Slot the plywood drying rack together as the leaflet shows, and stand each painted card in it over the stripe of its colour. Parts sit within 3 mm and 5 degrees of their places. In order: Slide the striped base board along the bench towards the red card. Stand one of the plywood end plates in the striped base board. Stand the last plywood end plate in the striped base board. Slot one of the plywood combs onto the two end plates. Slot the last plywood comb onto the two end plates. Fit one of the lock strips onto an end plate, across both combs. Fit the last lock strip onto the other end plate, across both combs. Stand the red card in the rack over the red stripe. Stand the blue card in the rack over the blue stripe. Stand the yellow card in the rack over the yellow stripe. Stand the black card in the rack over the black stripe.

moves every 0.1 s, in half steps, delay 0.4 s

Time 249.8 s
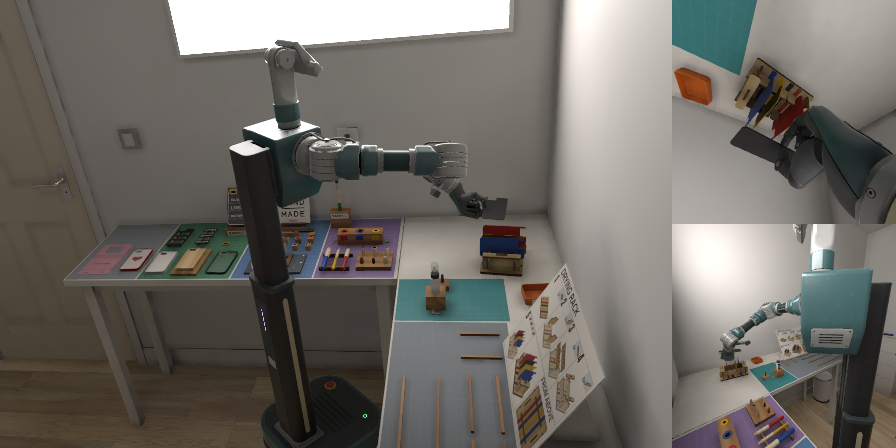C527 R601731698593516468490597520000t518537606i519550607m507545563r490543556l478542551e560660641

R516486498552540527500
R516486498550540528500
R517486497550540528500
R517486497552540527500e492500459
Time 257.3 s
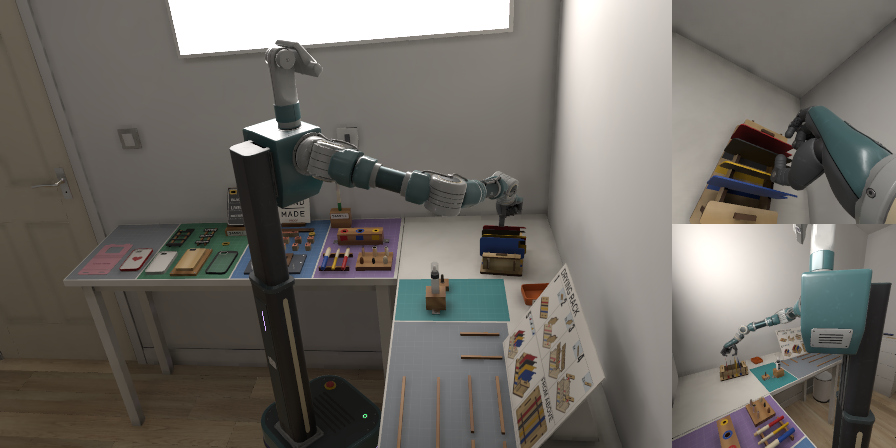C527 R614744695500600504547496588020t517523607i517572608m507543574r490540566l479539559e552671611

R515500481488564522500t501500500
R516500480489564523500
R516500480489564523500
R515500481488564522500
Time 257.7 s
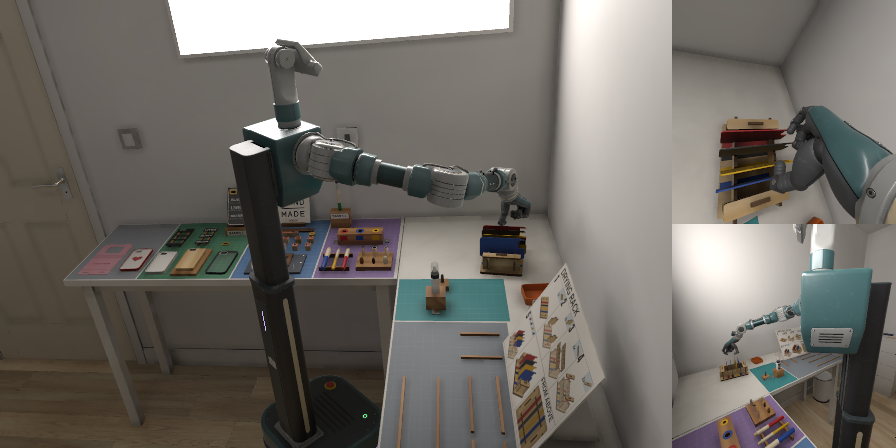C527 R617744690486599500579511560029t515517607i516578608m507543574r490540566l479539559e554667615

R515500481488562522500
R515500481489560520500
R511512486492546514500
R504522490495528509500
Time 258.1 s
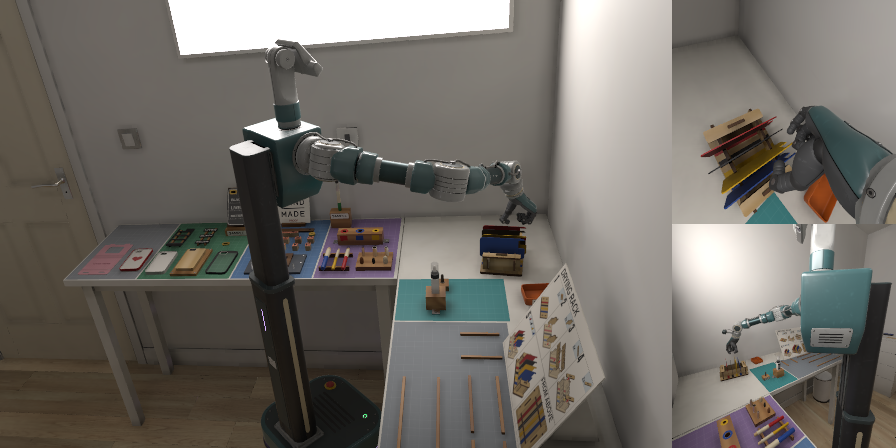C527 R621744686471596502594528518029t516516607i516578608m507543574r490540566l479539559e557667622

R500520494496512504500
hold
R496498502500500500500
hold
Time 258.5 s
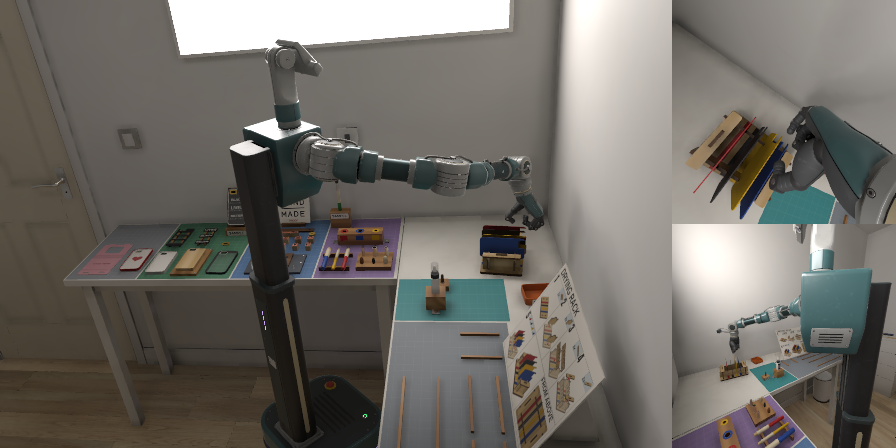C527 R624745683461592509589540477029t516516607i516578608m507543574r490540566l479539559e558668631

R496498499
hold
hold
hold
